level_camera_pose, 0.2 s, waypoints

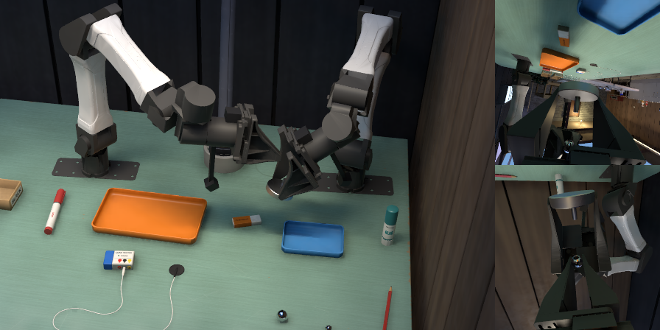R 71 944 1238, 98 16 12, -14 12 98, 17. L 88 1026 1241, -83 53 -16, 17 -2 -98, 58. Camera 1158, 1 62 79, 100 -2 0
R518736560598516512486512598017 L522757560417553484517498402058

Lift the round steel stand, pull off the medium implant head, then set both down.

R513735559598518510488511599007 L526759556421556476528500404048
